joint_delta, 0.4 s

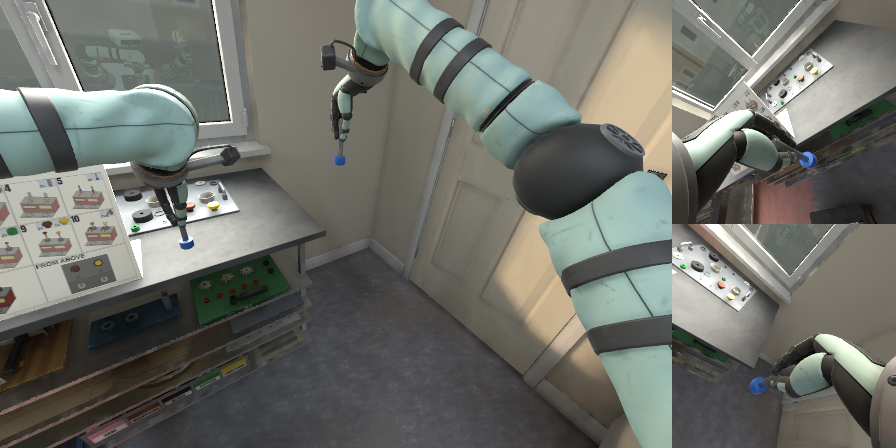R joints 119 47 -67 49 112 -100 57, 689 -181 373, 0 1 -100, 100 5 0, 1, tips 13 33 104, 20 47 105, 5 46 105. L joints 125 47 -95 80 114 -103 123, 631 120 247, 0 -1 -100, -84 -54 0, 1, tips 13 -33 104, 20 -49 105, 5 -45 104. Torso joints 182. Base. Head -16 21. Camera 196 -28 499, 80 -25 -54, -26 -96 5

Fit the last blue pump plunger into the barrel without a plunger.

R499497500494499501496499t501509497i499496498m500495498 L498497500495499501497499t501492497i498507498m500502499 B451612446
